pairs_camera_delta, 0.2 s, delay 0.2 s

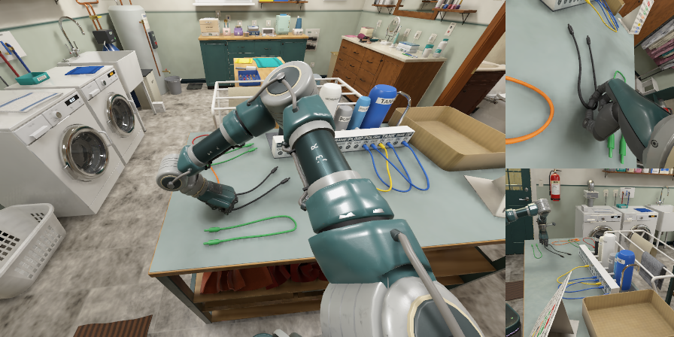R -92 132 610, 0 73 68, 99 -10 10, 0, tips 18 37 106, 20 53 108, 6 45 63, -10 43 56, -22 42 51. Base. Head -36 43. Camera 1379, 0 -73 -68

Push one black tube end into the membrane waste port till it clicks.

position x=-1 y=+1 z=+0 rotation rx=+0.0 ry=-0.1 rz=+0.1 thumb thumb_x=+1 thumb_y=+8 thumb_z=-4 index index_x=+1 index_y=-7 index_z=-4 middle middle_x=+0 middle_y=-1 middle_z=+1 ring ring_x=+0 ring_y=+0 ring_z=+0 little little_x=+1 little_y=-1 little_z=+0 | base forward=+0 left=+0 turn_left=+0.0 | head pan=+0.1 tilt=+0.0
